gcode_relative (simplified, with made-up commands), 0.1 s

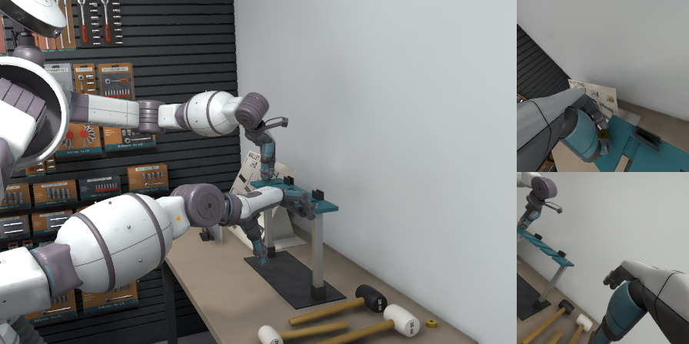R 563 -423 300, 55 15 -82, 79 21 57, 119, tips 21 -14 152, 30 130 154, 6 130 155. L 769 173 294, 0 0 -100, -51 -86 0, 18, tips 21 -38 153, 30 -78 154, 6 -76 154. Base. Camera 114 -1455 693, 35 91 -22, 93 -37 -4

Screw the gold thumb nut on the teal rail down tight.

T2 G91 G1 X-0.8 Y-0.4 Z-0.8 A0.1 B0.0 C-10.5 S3.5
T2 M100 (thumb) 0.1 -1.5 -0.2
